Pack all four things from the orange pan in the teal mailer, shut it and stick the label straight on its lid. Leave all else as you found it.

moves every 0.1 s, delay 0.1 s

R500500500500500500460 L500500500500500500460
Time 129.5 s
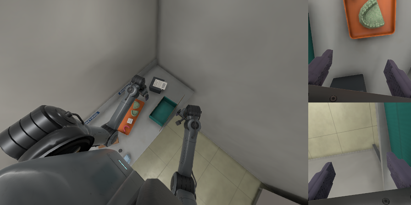C570 R557696293500600500425500566094e536644205 L477697340500600500425500566094e439649259

R498499496500501500460 L499501495500498500460
R496497490500503500460 L498504487501496500460
R491495478500505499500 L496509474503492499460
R487492466500508499460 L493513461504488499460
R483491458501510499460 L492515453504485499465
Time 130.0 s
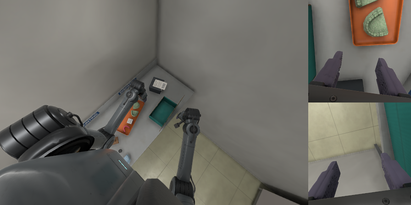C570 R553693283501600500430500572061e534647195 L476700329500600504417498556050e431649248

R482490456501511499469 L492515452504484499500
R482489456500511498500 L493512461504487499500
R482489456500511498500 L495508474503492499500
R480489458500511499500 L498504486501496499500
R476488460500512499500 L500502495500498499500
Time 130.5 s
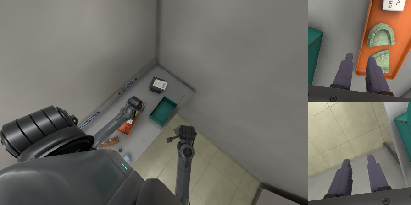C570 R543687259504600501447501585030e533649169 L473706311501599510408497538026e414644237

R470488465501513499500
R464488471501513499500 L500500500
R459489479500512498500
R456490488500512498500e514499501
R453490494500512499500e507502512
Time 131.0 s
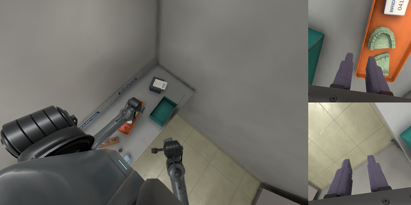C570 R523680244508600502469501595030e542647158 L473706311501600510407497537026e414644237

R451491498500512499500
R454496501501511499500
R458503502501510499500
R470510501500507500500
R487514501500503500500
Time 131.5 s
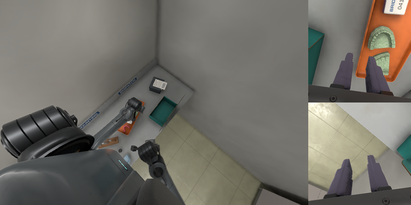C570 R500680243511599501488500599030e542648169 L473706311501600510407497537026e414644237

R498512501
hold
hold
hold
hold
R500497500e499497499 L500497500e499497502
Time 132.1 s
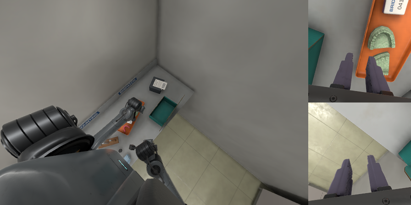C570 R499683243511599501489500599030e542648169 L473706311501600510407497537026e414644237

R500490500e499490499 L500490500e499490502
R500483500e499483499 L500483500e499483501
R500479500e500480500 L500479501e499480500
R500479500e500480500 L500479500e500480500
R500485500e501482500 L500485500e500482499
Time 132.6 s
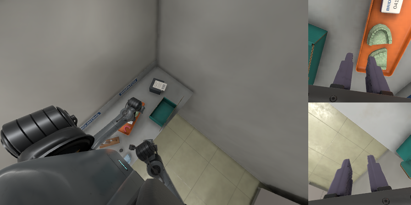C569 R497681242511599501490500599030e539646167 L471703310501599510408497539026e411641237

R500493500e501490499 L501493500e500490500
Le500497500
hold
hold
hold
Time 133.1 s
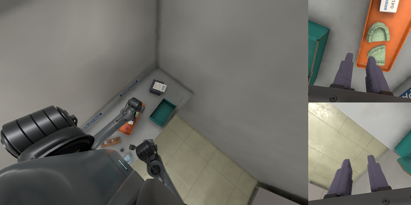C570 R499686239511599501490500600030e541651163 L475709307501600510408497539026e414647234

B501499502
B503497509
B506494520
B510490531
B514486540
B517484549
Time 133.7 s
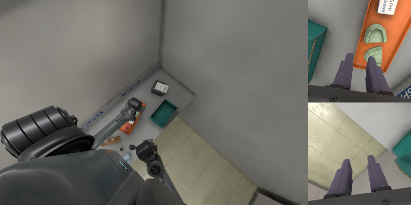C570 R500686239511599501487500599030e546651167 L473709307501600510407497536026e417646231

B520482558
B523480565
B524478569
B525477573
B526476576
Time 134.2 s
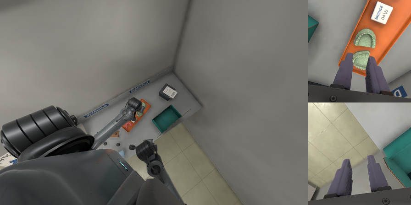C570 R501682241511599502483500599030e551647171 L471705307501600510405497533026e418643228

B527476577
B527476576
B526477573
B524478570
B522480565
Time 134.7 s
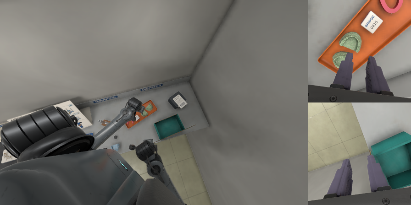C570 R497685241511599502482500598030e547650172 L466708307501600510405497532026e413645228

L499500500 B520482558
B517484549
B513487540
B510490531
B507493521
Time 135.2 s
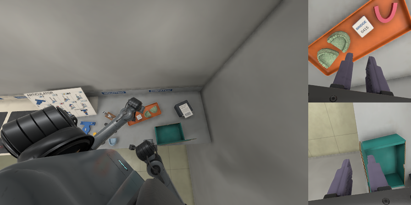C569 R497684243511599501489500599030e540649169 L471707311501600510407497538026e412644236

B503497509
hold
hold
hold
hold
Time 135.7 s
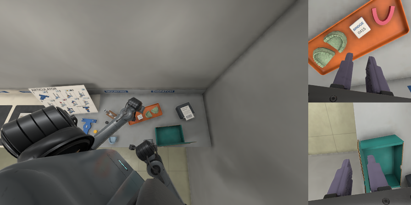C570 R496685239511599501490500600030e537650164 L471708308501600510408497539026e411646235

R500500501 L497504495501495500500
R499500501 L493510489503489499500
L487518481506482498500
R499500500 L483525474508475498500
L481527470508471498500
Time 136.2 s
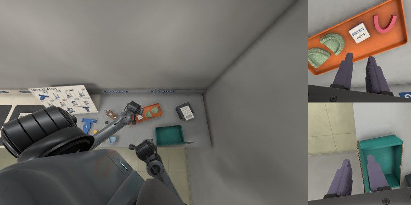C570 R495685240511599501490500600030e537650165 L467714301500599516402497518026e399641235

L481526471508472498500
L486520478507479499500
L491512486504487499500
L496505494502494499500
hold
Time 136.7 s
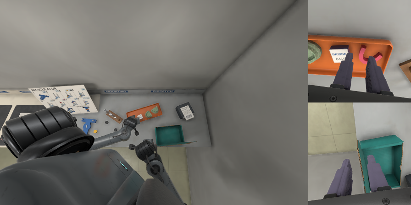C570 R495685240511599501490500600030e537650165 L459724290494596527402500479026e395638232

hold
hold
L498500502500503500497
L497500505500505500500
L495500506500506500500
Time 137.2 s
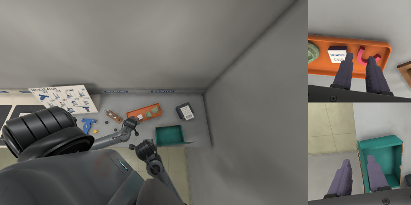C570 R495685240511599501490500600030e537650165 L458725290495596527402500481026e393638232

L497500505500506500500
L498500503500504500500
hold
hold
hold
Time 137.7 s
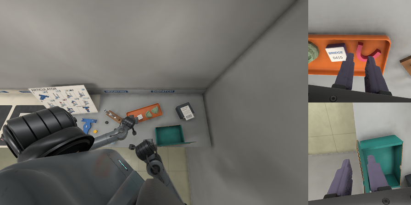C570 R495685240511599501490500600030e537650165 L457725292497596528401500488023e392637232

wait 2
R501505500 L500507501
R502511500 L501514503500501500500
R503516500 L501518505
R502519500 L500520505500501500500
R502517500 L500518505
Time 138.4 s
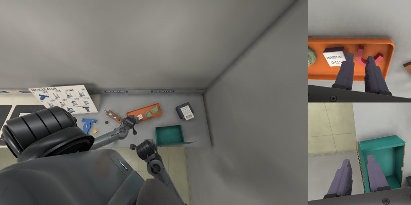C570 R496690240511599501490500600030e538650164 L457731293497596528401500489023e396639231

R502512500500500500497 L500514504500500500497
R501506500500500500496 L499507502500500500496
L500502501
L500500500
R500500500500500500497 L500500500500500500497
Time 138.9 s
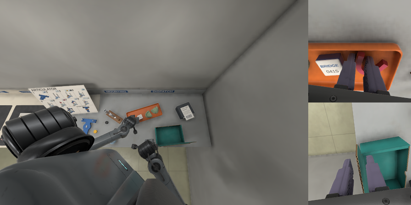C570 R497695240511599501490500600026e539650163 L457736295497596528401500490019e398640231

L500500500
R500500500500500500497 L500500500500500500497
hold
R500500500500500500497 L500500500500500500497
hold
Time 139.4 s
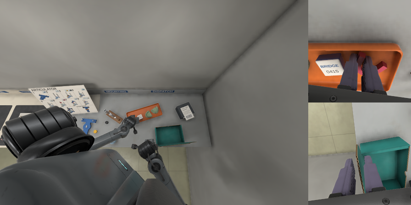C570 R497695240511599501490500600017e539650163 L457736295497596528401500490013e398640231

R500500500500500500497
L500500500500500500496
R500500500500500500497 L500500500500500500509
hold
R500500500500500500497 L500500500500500500509
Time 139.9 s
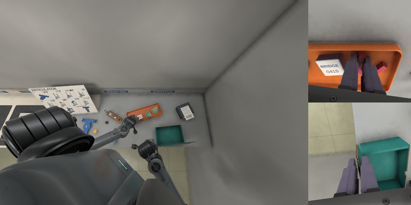C570 R497695240511599501490500600011e539650163 L457736295497596528401500490013e398640231

hold
R500500500500500500497
hold
L500498500
L500491500
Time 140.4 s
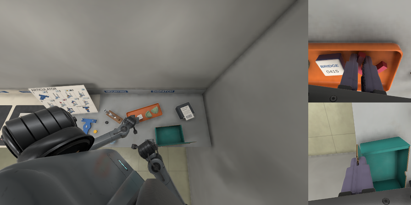C570 R497695240511599501490500600002e539650163 L457736295497596528401500490013e398640231

L500484500
L500480500
L499481500
L499489500
hold
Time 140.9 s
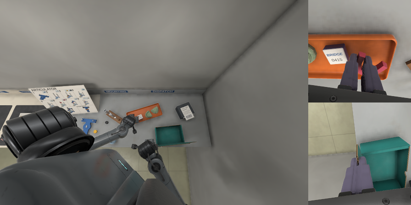C570 R497695240511599501490500600002e539650163 L457727295497596528401500490013e394638231

L501500500
hold
R501500499500499500500
R506500494500495500500
R512500488500491500500
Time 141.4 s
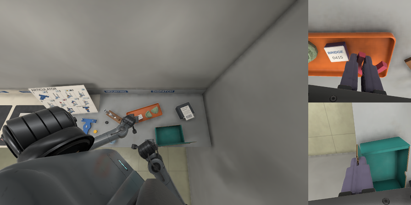C570 R497695239511599501489500599002e539650161 L457727295497596528401500490013e394638232

R521500481500485500500
R528500476500479500500
R531500475500477500500
R533500477500477500500
R535500480500477500500
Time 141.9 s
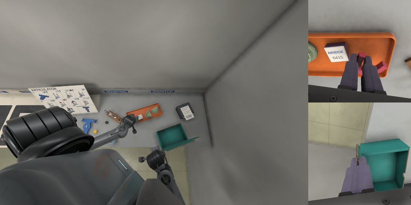C570 R511695228509599505455500589002e545643142 L457727295497596527401500490013e394638232

R536500483500476500500
R537500487500475500500
R538500491500474500500
R539500496500474500500
R540500499500474499500
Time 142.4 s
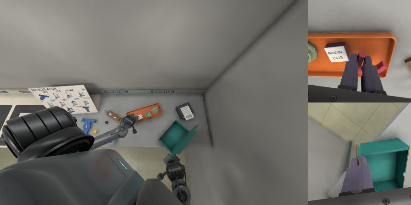C570 R532695220506599509419499559002e522638125 L457727295497596527401500490013e394638232

R541500503500474499500
R541500507499473499500
R538500513499473500500
R537500519500473500500
R533500524500473500500
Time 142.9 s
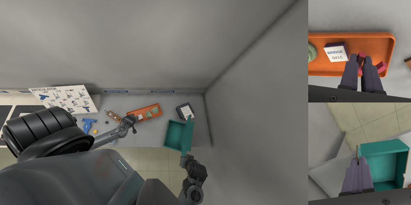C570 R554695223501599510401499511002e495644153 L457727295497596528401500490013e394638232

R530499528500473500500 L500499500
R527499531501474500500e526512537 L500491500
R523499533501475500500 L502482500
R520499535500475499500 L510470498500501500500
R517499539500476499500 L522462496500504500500
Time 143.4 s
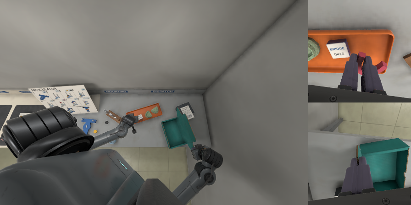C570 R569695239495599509408499462002e508649175 L458721294497596528401500490013e391637235

R513500540501476500500 L536470493500512500500e499509558
R509500538501478500500 L547484490500519501500e513513560
R506499530501483500500 L552494489500521501500e526514548
R505499520500488500500 L555500488499520500500e533515531
R502500510 L555502487499519500500e536515517
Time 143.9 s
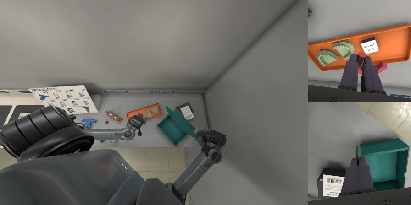C570 R575695258493599507430499429002e521649190 L481711290505596528402500519013e400644262

R500500503501499500500 L555501487500519500500
L555501487500519500500
L554502487499518499500
L554501487499518499500
L554501487500519500500
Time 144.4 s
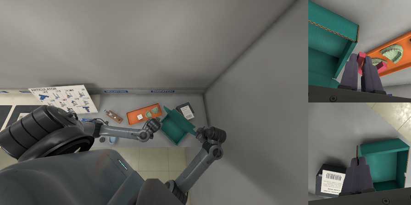C570 R575695260493600507432500427002e521649190 L511712283514596523415500552013e421650262

L553501489500519500500
L549501489500517499500
L536501491500513499500
L523501494500508500500
L511501498499504500500
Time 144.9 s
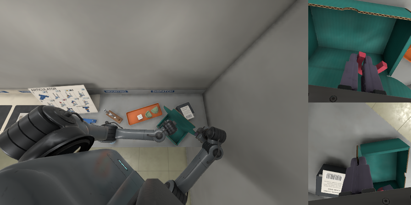C570 R575695260493600507432500427002e521649190 L537712277520596519434499575013e439651259

L503500499
hold
hold
hold
hold
L501507501
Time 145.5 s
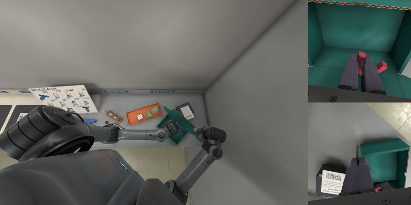C570 R575695260493599507432500427002e521649190 L538712277521596517436500577013e439651258

L502514501
L504523500500501499500
L505530501
L504530501
L503526502
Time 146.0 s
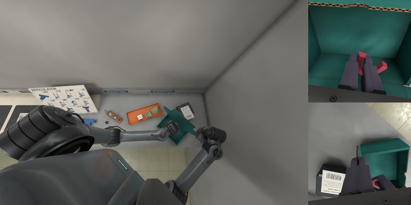C570 R575695260493599507432500427002e521649190 L540724277521596517436500577013e443651252

L501522502
L500519501
L501515500
L501512500500500500510
L500507500500500500508
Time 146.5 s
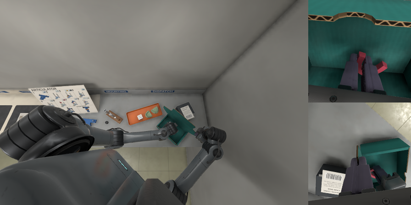C570 R575695260493599507432500427002e521649190 L541735277522596517437501577013e447650251

L499502500
hold
hold
hold
L500499500
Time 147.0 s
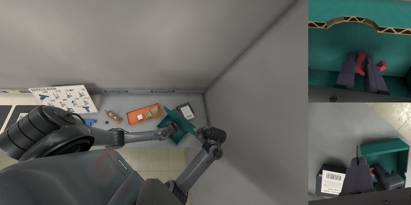C570 R575695260493599507432500427002e521649190 L541736278522596517437501577021e447650251

L500491500
L500481500
L500467500
L498456501
L488456504500501501500
